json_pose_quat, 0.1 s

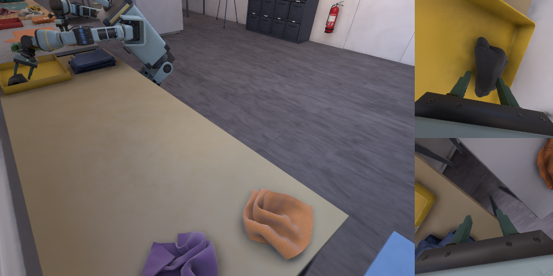R 469 -200 134, 1 0 -100, -45 -89 -1, 54. L 774 268 49, 54 6 -84, 84 9 54, 56. Base. Camera 472 1994 626, -39 -69 -61, -87 49 0
{"right": {"position": [0.469, -0.200, 0.134], "rotation": [0.002, -0.972, 0.234, -0.006], "gripper": 0.054}, "left": {"position": [0.774, 0.268, 0.049], "rotation": [0.189, 0.643, 0.712, 0.210], "gripper": 0.056}, "base": [0.000, 0.000, 0.000]}

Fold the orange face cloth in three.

{"left": {"position": [0.763, 0.268, 0.052], "rotation": [0.173, 0.647, 0.718, 0.190], "gripper": 0.058}}
